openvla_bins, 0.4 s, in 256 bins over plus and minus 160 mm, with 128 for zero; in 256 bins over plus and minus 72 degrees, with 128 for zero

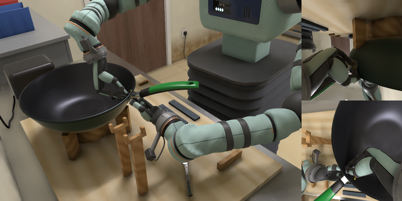R -72 -15 715, 86 51 -3, -45 79 43, 0, tips 12 34 104, 18 41 105, 3 39 105. L -54 -6 717, -81 -59 2, -10 11 -99, 6, tips 15 -26 90, 15 -52 91, 5 -36 59. Base. Camera 1397, -7 -83 -56

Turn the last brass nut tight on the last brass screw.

128 128 128 128 128 128 1 128 128 128 128 128 128 128 128 128 128 128 128 128 128 128 0 128 124 127 129 136 126 128 128 130 128 128 128
